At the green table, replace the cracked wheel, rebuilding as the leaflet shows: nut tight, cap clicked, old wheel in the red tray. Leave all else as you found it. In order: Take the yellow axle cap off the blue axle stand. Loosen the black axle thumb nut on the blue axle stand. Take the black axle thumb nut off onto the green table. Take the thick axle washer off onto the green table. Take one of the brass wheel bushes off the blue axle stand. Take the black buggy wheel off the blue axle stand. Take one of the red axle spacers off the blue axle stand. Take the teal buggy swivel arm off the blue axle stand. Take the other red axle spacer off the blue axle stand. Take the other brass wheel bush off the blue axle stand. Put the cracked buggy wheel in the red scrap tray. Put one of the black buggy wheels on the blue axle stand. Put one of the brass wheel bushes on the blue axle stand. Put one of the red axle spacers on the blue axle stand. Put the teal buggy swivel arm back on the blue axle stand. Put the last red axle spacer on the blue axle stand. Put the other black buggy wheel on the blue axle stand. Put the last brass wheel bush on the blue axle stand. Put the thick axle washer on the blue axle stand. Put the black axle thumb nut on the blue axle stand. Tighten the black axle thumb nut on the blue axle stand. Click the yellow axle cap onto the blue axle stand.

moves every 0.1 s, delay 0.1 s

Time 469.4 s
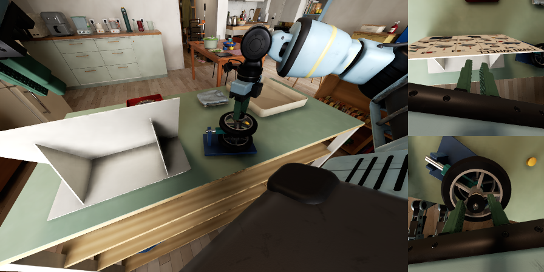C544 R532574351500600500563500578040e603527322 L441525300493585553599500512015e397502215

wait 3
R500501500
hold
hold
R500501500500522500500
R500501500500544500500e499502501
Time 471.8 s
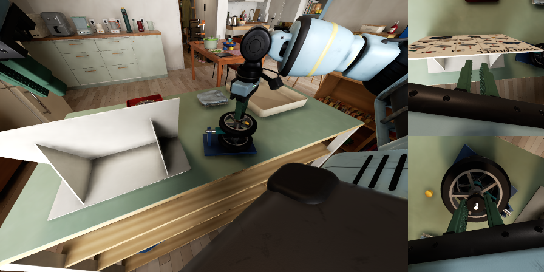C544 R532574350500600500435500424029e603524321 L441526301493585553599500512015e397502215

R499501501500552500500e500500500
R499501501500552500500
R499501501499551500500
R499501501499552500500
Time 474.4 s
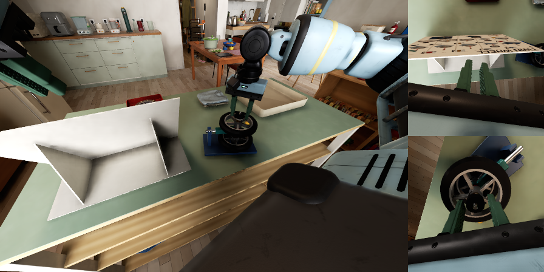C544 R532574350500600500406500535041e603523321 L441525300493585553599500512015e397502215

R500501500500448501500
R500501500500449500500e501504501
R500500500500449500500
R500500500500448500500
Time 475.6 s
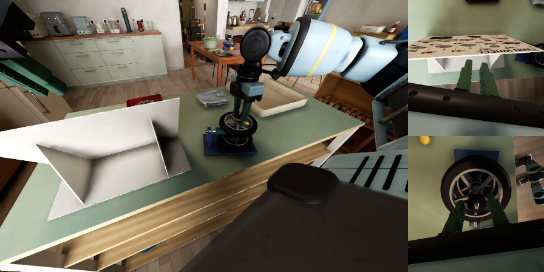C544 R532574351500600500542500409041e603525322 L441525301493585553599500512015e397502215

R500500500501450500500
R500501500501449500500
R500500500500449500500
R500500500500448500500
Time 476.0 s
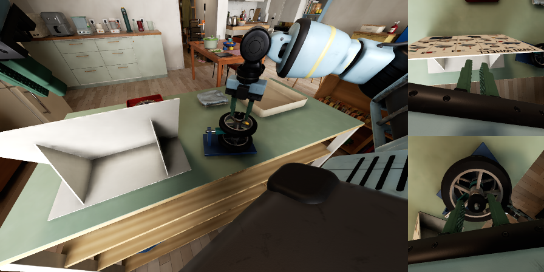C544 R532574351500600500594500465041e603527322 L441526301493585553599500512015e397502215

R500500500500449501500
R500500500500449501500e500505501
R500500500501448500500
R501500500501452500500
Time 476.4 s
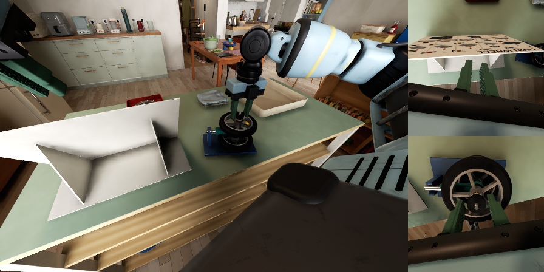C544 R532574351500600500591500542041e603527322 L441526301493585553599500512015e397502215

R500500500500471500500
R500500500500490500500
hold
R500500500500500500460
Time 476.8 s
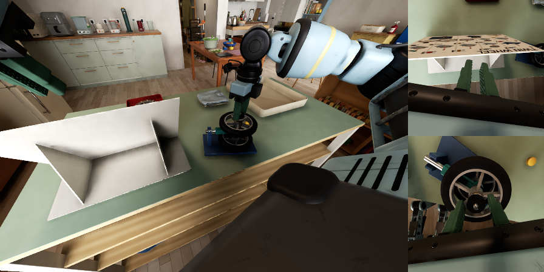C544 R532574351500600500563500578041e603527322 L441525300493585553599500512015e397502215

hold
hold
hold
hold
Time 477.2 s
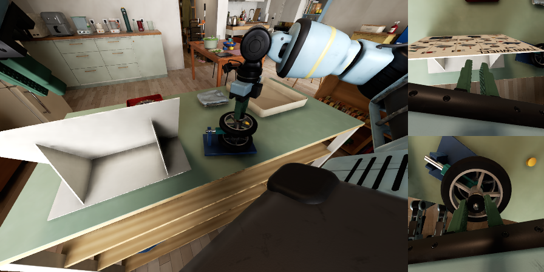C544 R532574351500600500563500578029e603527322 L441525301493585553599500512015e397502215

hold
R500501501
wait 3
R500501500500522500500
R500501500500544500500
R500501500499551500500e500500500
R500501500499552500500
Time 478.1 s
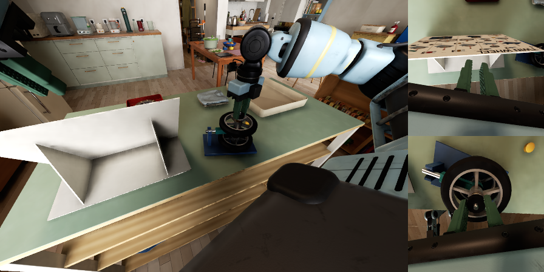C544 R532574351500600500584500554029e603527322 L441525301493585553599500512015e397502215

R500501500500552500500
R500501500500552500500e500500500
R499501500499551500500
R499501500499552500500
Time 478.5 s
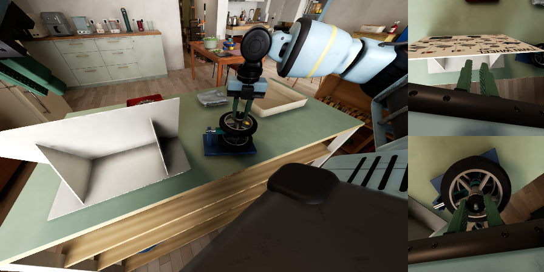C544 R533574351500600500598500478029e603527322 L441525300493585553599500512015e397502215

R499501500500552500500
R499501500500551500500e500500500
R499501500499551500500
R499501501499551500500
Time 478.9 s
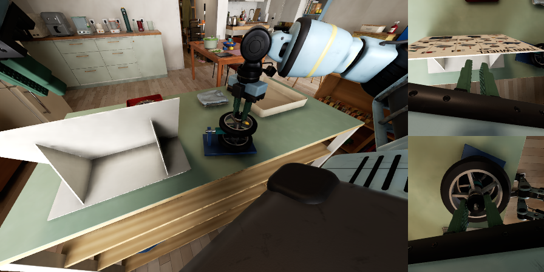C544 R533574351500600500554500416029e603526322 L441525301493585553599500512015e397502215

R499501501500551500500
R499501501500552500500e498500501
R499501501499552500500
R499501501499551500500
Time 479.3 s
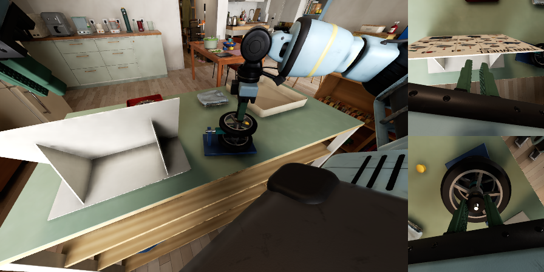C544 R533574350500600500478500402029e603525322 L441525301493585553599500512015e397502215

R499501501500551500500
R499501502499551500500
R499501502499552500500e498499501
R499501502500551500500
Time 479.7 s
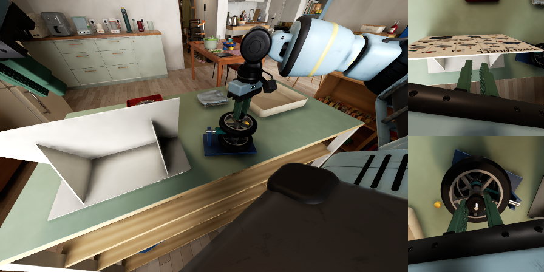C544 R533574350500600500416500446029e603524321 L441525301493585553599500512015e397502215

R499500502500552501500
R499500502500552501500
R499500502500551500500e500500500
R499500502500552500500
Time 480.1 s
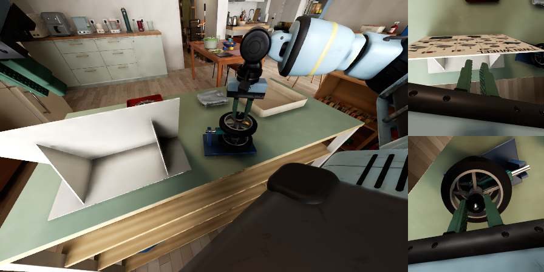C544 R533575350501600500402500522029e603523321 L441526301493585553599500512015e397502215

R500500502500552501500
R500500502500552500500
R500500502500551500500
R500500502500547500500e500500500
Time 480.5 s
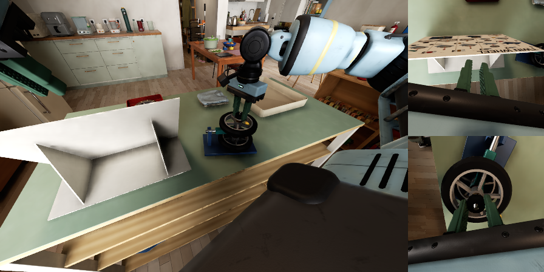C544 R533574350501600500447500585029e603522321 L441525301493585553599500512015e397502215

R500500501500529500500
R500500501500511500512
hold
R500500501
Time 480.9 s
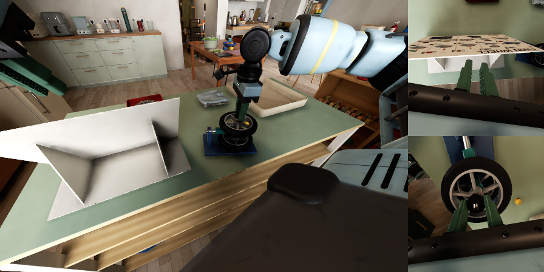C544 R532574350500600500490500599033e603521321 L441525301493585553599500512015e397502215

hold
hold
hold
R500500500500496500500
R500500500500478500500
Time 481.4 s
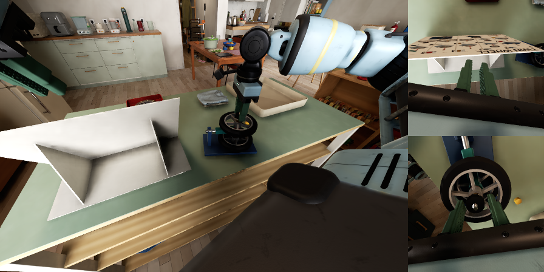C544 R532574351500600500489500599041e603521321 L441525301493585553599500512015e397502215

R500500500500459501500
R500500500501450501500
R500500500501448500500
R500500500500449500500e499504502
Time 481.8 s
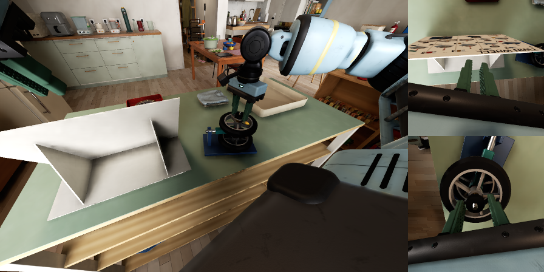C544 R532574351500600500434500575041e603522321 L441525301493585553599500512015e397502215

R500500500500449500500
R501500500500449500500
R500500500500449500500
R500500500500449500500
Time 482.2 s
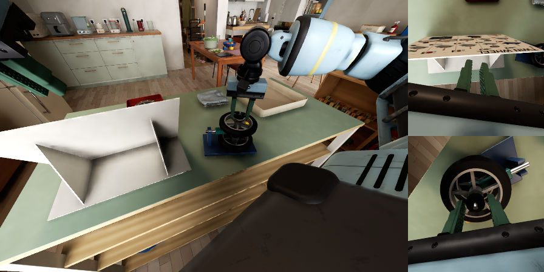C544 R532574351500600500400500506041e603523321 L441526301493585553599500512015e397502215

R500500500500449500500e501505501
R500500500500448501500
R500501500500449501500
R500500500501448500500
